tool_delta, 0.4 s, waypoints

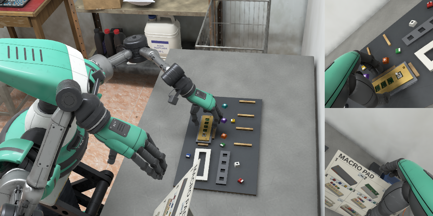R -126 690 630, 0 100 0, 97 0 -24, 96, tips 15 -12 123, 21 106 124, 4 106 125, -13 107 122, -28 104 102. L 52 1028 1105, 1 100 -1, -98 1 21, 46, tips 15 -16 125, 24 -77 125, 6 -77 125, -10 -41 63, -21 -40 57. Base. Camera 1077, -6 65 76, 100 10 0

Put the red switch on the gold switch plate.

R500500500 L500500481500500500499t500501500i500500500m500501500r500500502l501500503
